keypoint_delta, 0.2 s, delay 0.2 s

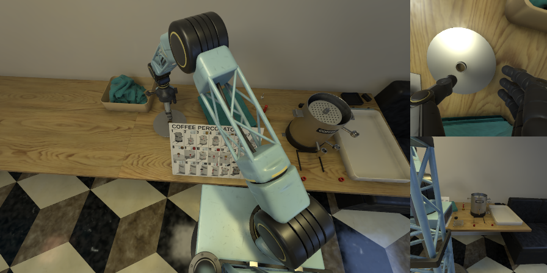R -210 847 691, 1 100 -3, -12 4 99, 95, tips 0 -60 176, 30 58 178, 0 58 178, -30 58 178. Base. Camera 925, 0 86 51, 100 0 0

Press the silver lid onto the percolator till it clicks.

R490515502497502498498500507t500500500i500500500m500500500r500500500
